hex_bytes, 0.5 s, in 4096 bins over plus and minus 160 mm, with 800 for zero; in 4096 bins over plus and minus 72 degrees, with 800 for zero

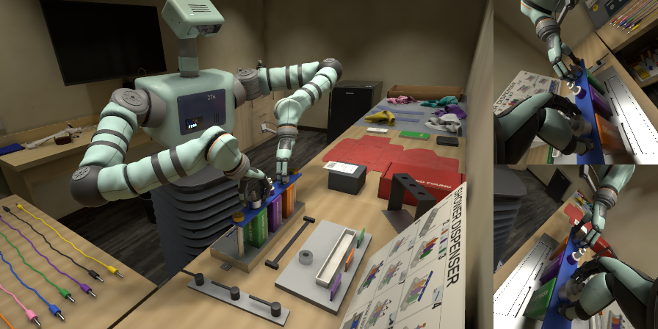R -3 384 648, 0 100 0, 82 0 57, 41, tips 12 12 104, 20 66 105, 5 66 105. L 87 384 781, 0 100 1, 16 -1 99, 41, tips 13 -12 105, 20 -66 106, 5 -66 106. Base. Camera 544, -2 40 92, 100 6 0

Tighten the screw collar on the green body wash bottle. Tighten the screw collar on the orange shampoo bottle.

8068028047FC7FE23F7E18008008008008008008008008008037F77F780880C23C7D0800800800800800800800800800800800800
